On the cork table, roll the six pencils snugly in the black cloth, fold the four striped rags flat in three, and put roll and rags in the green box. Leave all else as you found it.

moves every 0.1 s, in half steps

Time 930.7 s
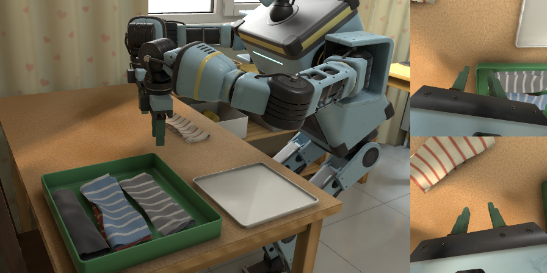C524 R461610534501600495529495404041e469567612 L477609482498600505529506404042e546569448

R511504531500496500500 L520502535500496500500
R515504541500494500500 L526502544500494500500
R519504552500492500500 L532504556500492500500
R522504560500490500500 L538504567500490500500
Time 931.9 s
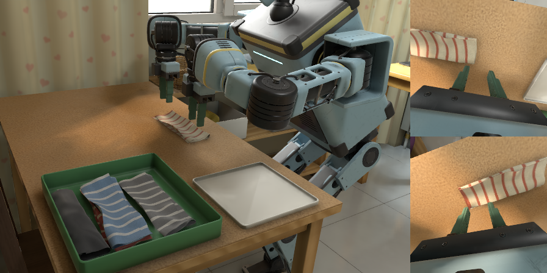C524 R475613571502600495547495412041e470570649 L501612523497600505547506412042e540572454

R520504554501492498500 L536506562501492498500
R516504544501494498500 L530502550501494498500
R514504532500494500500 L522502536500494500500
R509502524 L515502526
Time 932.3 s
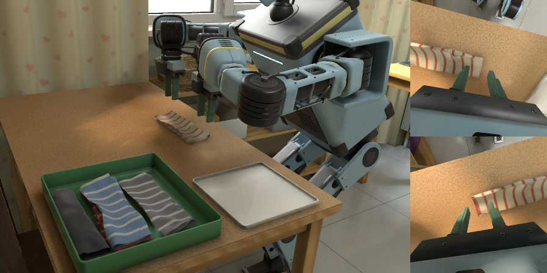C524 R479614580502600495551494414041e474571659 L507613533497600504551505414042e535573460

R505502513 L507500514
hold
L500500500
hold
hold
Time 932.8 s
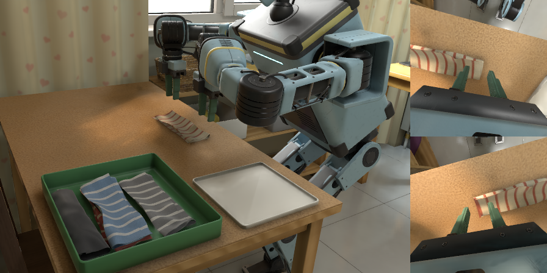C524 R479614581502600495551494414041e474571660 L507613535497600505551506414042e534573461

R499518497 L500520500
R497538497 L500538500
R496544494 L498544499
R497540497 L498540499
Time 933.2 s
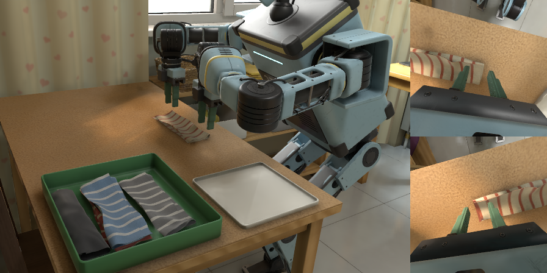C524 R479621580503600495551495414041e475574660 L507620535497600505551506414042e535576461

R499534497 L500534500
R499530497 L500530500
R497524497 L499524502
R499520497 L500520500
